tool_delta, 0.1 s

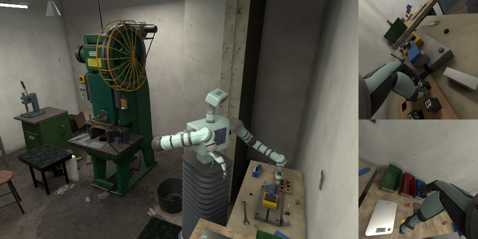R 211 710 1041, 0 100 0, 55 -1 -84, 81, tips 13 -10 103, 18 89 104, 3 90 105. L 788 1174 1531, 0 100 0, 32 0 95, 11, tips 13 -23 104, 12 -56 105, 5 -36 62. Base. Camera 2083, 0 37 93, 100 0 0

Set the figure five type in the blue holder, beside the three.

R500500500 L500500500500500500501t500500500i500501500m500500500 B500500500
